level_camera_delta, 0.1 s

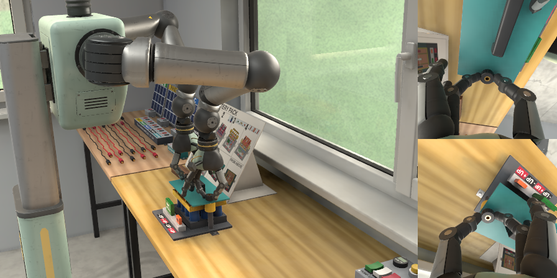R -24 633 1485, -1 100 0, -87 -1 50, 20, tips 0 -19 144, 23 78 145, 0 19 147, -23 78 145. L -98 633 1663, 0 100 0, -84 0 -54, 20, tips 0 20 144, 23 -78 145, 0 -18 146, -23 -77 145. Base. Camera 754, -1 29 96, 100 4 0

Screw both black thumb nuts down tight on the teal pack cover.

R501499499499492499501t500499500i500500500m500501500r500500500 L499499500500492500501t500501500i500500500m500499500r500499500 B500500500
